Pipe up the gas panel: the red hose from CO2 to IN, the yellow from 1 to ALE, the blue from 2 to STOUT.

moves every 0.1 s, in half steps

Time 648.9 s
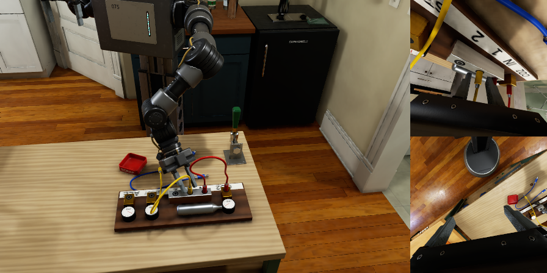C539 R377598538500600500596500472110e335517591 L489700432541570442582500558033e500607485

L474486537507500505500
L457466562518496514500
L447448579527488521500e506440501
L452448583527468523500e476426501
L461460579521448520500e450428502
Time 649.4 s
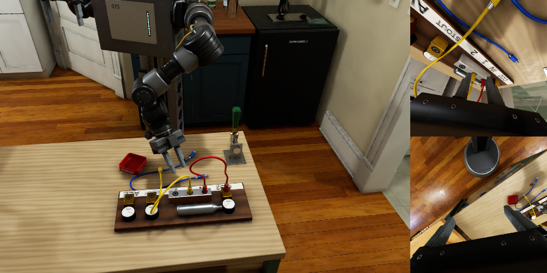C539 R377598538500600500596500472110e335517591 L479691449536584460572501569033e499596485

L470472570516436514500e440446503
L476478565511432511503e448462504
L479482561507430511500e456468505
L479486559505430511504e468472506
L481488555503432510500e474476505
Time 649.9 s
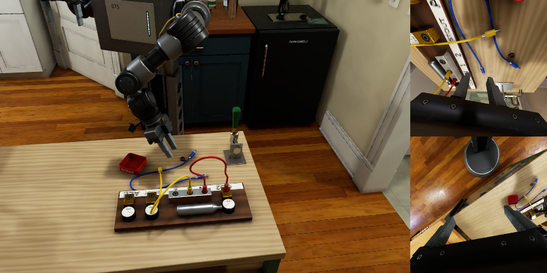C539 R377598538500600500596500472110e335517591 L473686465542590490522501598037e488585486

L480490553503430510500e486484504
L479492543501432510500e506494501
L480498537499432510500e522510497
L483502528499432510500e530514496
L484506520497432510500
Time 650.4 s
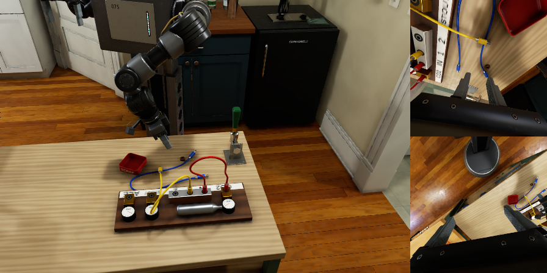C539 R377598538500600500596500472110e335517591 L468685474533594513463501593037e490585487

L483510512495432511500
L483512506495432509500
L484516498495432509500
L485520490493432507500
L486526484491432505500
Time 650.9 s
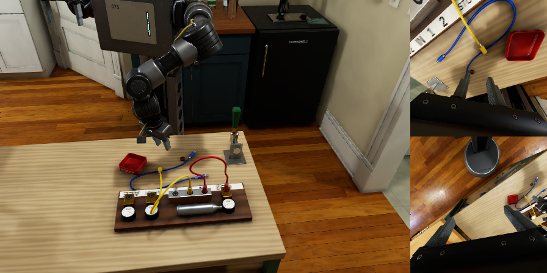C539 R377598538500600500596500472110e335517591 L464689474515596522417500555037e499591486

L485530480491434505500
L485536480491432505500
L485542480490432503500
L488552483490438501500
L490560485490444501500
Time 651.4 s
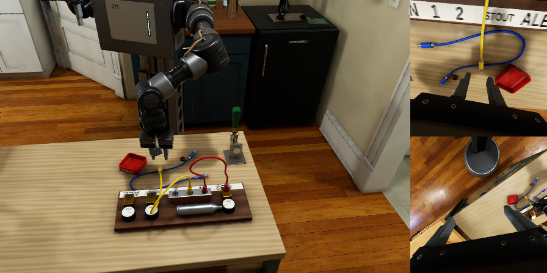C539 R377598538500600500596500472110e335517591 L460700469501598518400501501037e505602486

L495554493494460501500
L498542498496476500500
L498524500
L498508502498496500500
L500500500
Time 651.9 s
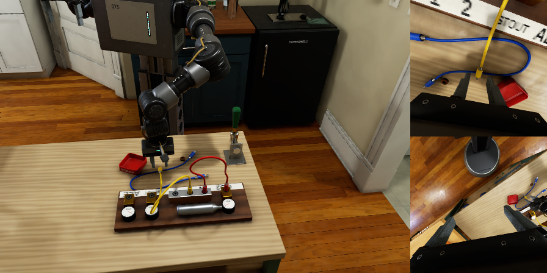C539 R377598538500600500596500472110e335517591 L460708468498599515401500484037e507609486

hold
L500500500
L500504498504500501490
L499510494512498503500
L499520494514498502500
L500532496512498501500
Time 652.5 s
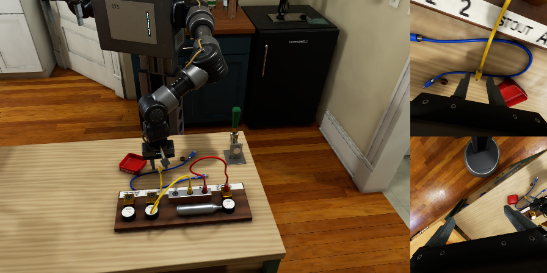C539 R377598538500600500596500472110e335517591 L460710468496598522401500483037e504611486

L500534498
L500526498502500502500
L500516500
L500506504500500500500
L499502508
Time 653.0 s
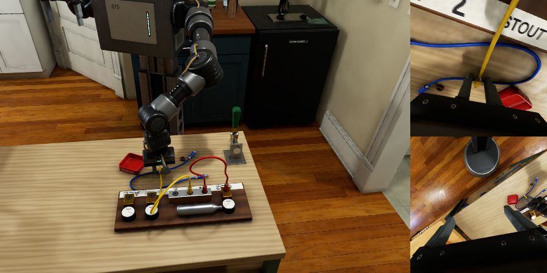C539 R377598538500600500596500472110e335517591 L460715467496597525401500483027e501616486

L497500508e502490502
L499500506e502492500
hold
hold
hold
L500500500500500500474
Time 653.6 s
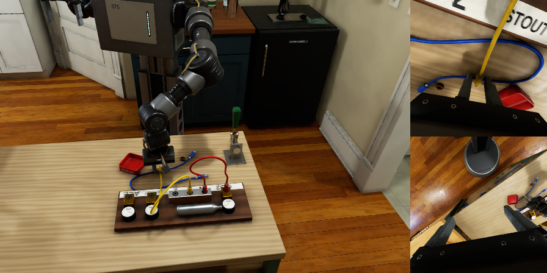C539 R377598538500600500596500472110e335517591 L459715469496597525401500483027e501615486

hold
hold
hold
hold
hold
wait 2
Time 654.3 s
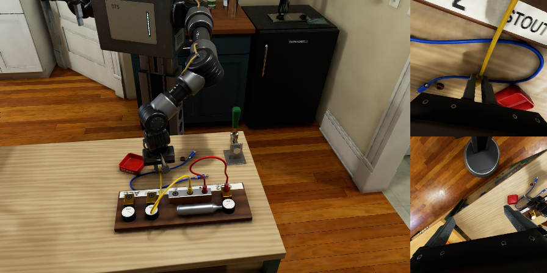C539 R377598538500600500596500472110e335517591 L459715469496597525401500483014e501615486

L500484498
L501466494498500500500
L505440479492500499500
L514422466483500496500
L521410441469502494500
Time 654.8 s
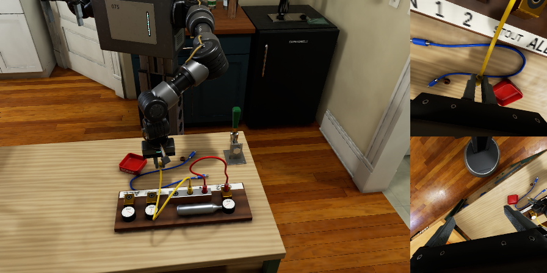C539 R377598538500600500596500472110e335517591 L461702463497599516401500483014e505607486

L529412422457504493500
L529424408447504492500
L525438406440502491500
L508452414436502490500
L485464429438504489500
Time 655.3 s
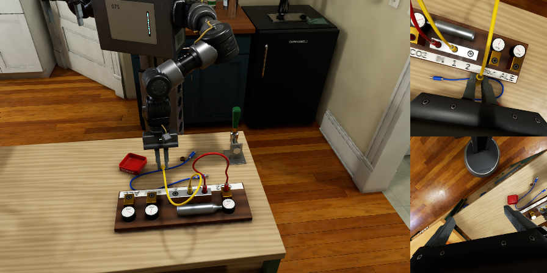C539 R377598538500600500596500472110e335517591 L466686441504595468401500486014e512594487

L453478449438504491500e459494493
L427490465437504492500
L404506476437504492500
L395520481439504493500
L406534471445504495500
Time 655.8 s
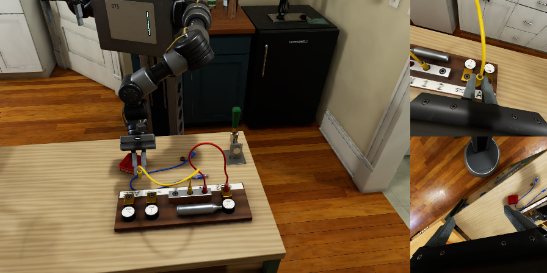C539 R377598538500600500596500472110e335516591 L446686433508565425401500489014e493599485

L428546458453504496500
L461544458469502498500
L484534470484502498500e482546504
L496518486e502526502
L502508498
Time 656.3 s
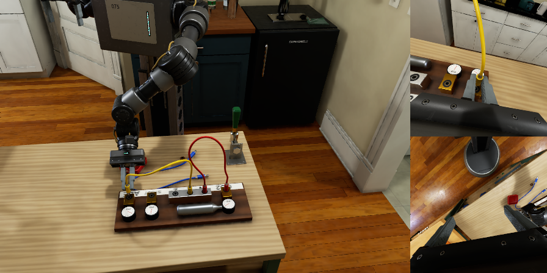C539 R377598538500600500596500472110e335517591 L439694425508550414400500491014e480613486

hold
hold
hold
hold
hold
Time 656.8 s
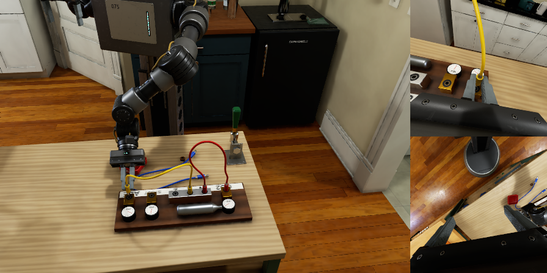C539 R377598538500600500596500472110e335517591 L439694425508550414400500491014e480613486

L498508500
L496518502498500500500
L496522502
L498520500
L500518500
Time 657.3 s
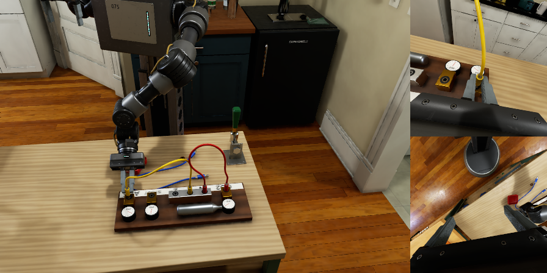C539 R377598538500600500596500472110e335517591 L438698425508549413400500491014e479616487

L502520500
L500524500502500502500
L500528500e504518501
L500528500506500499500e508522503
L500532500e506522503
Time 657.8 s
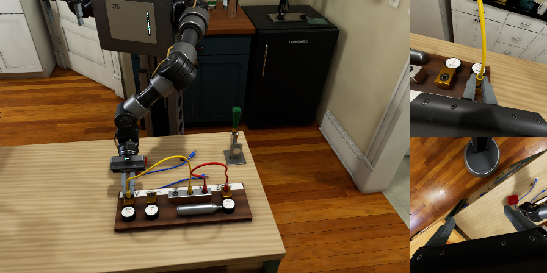C539 R377597539500600500596500472110e335517591 L438701426508549413400500490014e479619488

L500532500e502518504
L500528500
hold
hold
hold
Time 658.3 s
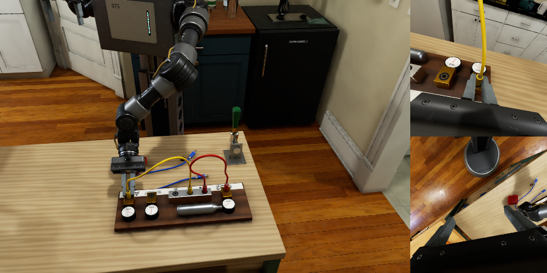C539 R377598539500600500596500472110e335517591 L438701426509549413400500490014e479621488

L500528500508502501500
hold
L500526500
L500518500504500500500
L500510500502500500500
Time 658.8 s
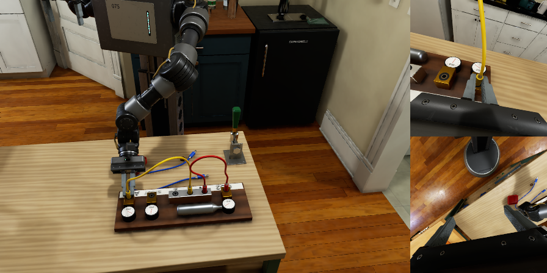C539 R377598539500600500596500472110e335517591 L438701426508549413400500490014e480620488

L500504500
L500498500
L500498500500502500500
hold
hold
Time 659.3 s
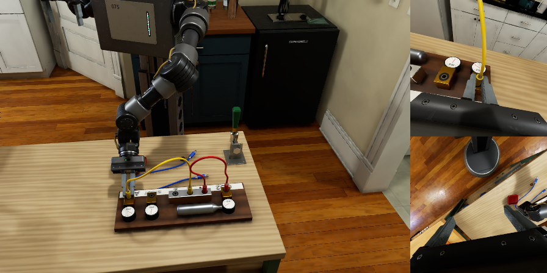C539 R377598538500600500596500472110e335517591 L438701425508549413400500491014e480620487

hold
L500498500500500500519
hold
hold
hold
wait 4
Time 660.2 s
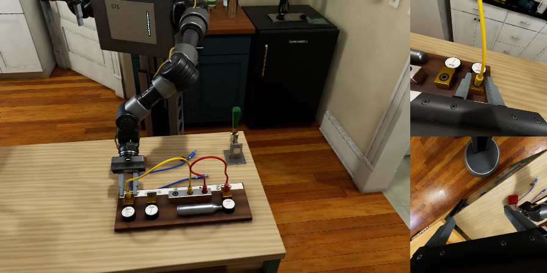C539 R377598538500600500596500472110e335517591 L438701425508549413400500491033e480620487

L496494521502498500500
L495486543508498501500
L493470571523500503500
L497454591537502504500e531468490
L517454603549510504500e549428486
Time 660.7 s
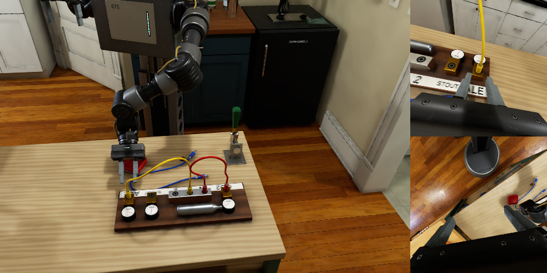C539 R377598538500600500596500472110e335517591 L437696438506561421400500492033e485618487

L541470606555518501503e571406487
L562488607560524499500e600416494
L570498608560528497500
L575504606560530495500
L577506599560532493500
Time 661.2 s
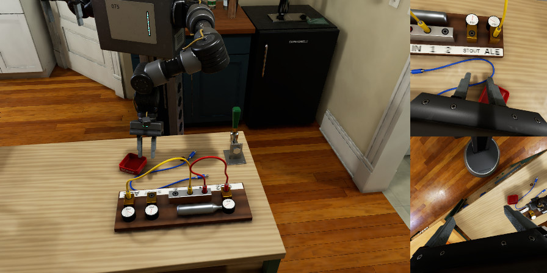C539 R377598538500600500596500472110e335517591 L451692465495591459401500513036e508601486

L577508589559532489500
L578510581559532485503
L581512569558530483500
L583514556556530479500e510482503
L586520548556532477500e483478494
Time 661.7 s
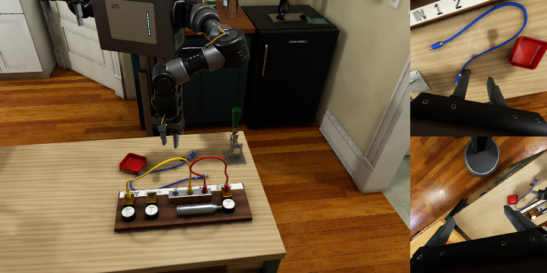C539 R377598538500600500596500472110e335517591 L471695484503600507408501539039e522599490

Re504498503 L586526542553532473500
L577544537547528474500
L565558534539524475500
L543556523526516483500
L522542513513510490500
